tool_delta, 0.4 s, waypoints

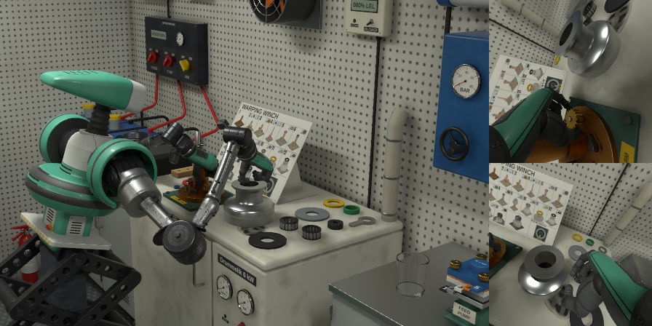R 23 635 1905, -19 94 28, 82 0 57, 9, tips 18 30 106, 18 64 108, 7 43 74, -10 40 66, -21 39 59. L -119 722 2140, 4 94 34, -100 1 9, 21, tips 15 -23 124, 16 -73 126, 6 -45 63, -10 -43 56, -22 -42 51. Base. Camera 1595, 0 29 96, 100 0 0

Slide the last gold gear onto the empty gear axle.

R500500500500500500501t500499500i500500500m500500500r500500500l500500500 L503500509500500500485t501487497i501514497m500500500r500500500l501501500 B500500500
